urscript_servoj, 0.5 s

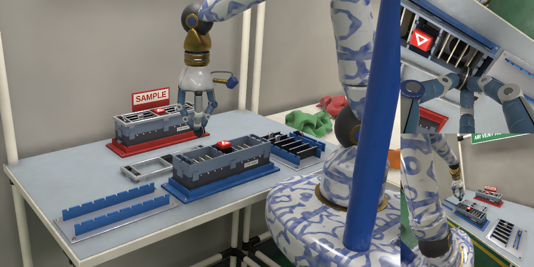R joints -35 7 -2 111 0 61 -57, 381 204 179, 0 -1 -100, 1 100 -1, 9, tips 0 -20 147, 7 4 146, -8 4 145. Torso joints 526. Base. Camera -449 839 563, 73 -57 -37, -61 -79 2
servoj([-0.6070, 0.1308, -0.0395, 1.9453, -0.0038, 1.0668, -0.9863])
rq_move(240)
set_thumb([0.000, -0.020, 0.147])
set_index([0.007, 0.004, 0.146])
set_middle([-0.008, 0.004, 0.145])
set_torso([0.526])
set_base([0.000, 0.000, 0.0000])

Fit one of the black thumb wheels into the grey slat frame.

servoj([-0.7029, 0.2421, -0.0647, 1.9248, 0.0169, 0.9708, -0.9258])
rq_move(254)
set_thumb([0.000, -0.014, 0.144])
set_index([0.006, 0.000, 0.144])
set_middle([-0.006, -0.001, 0.143])
set_base([0.000, 0.000, -0.0001])
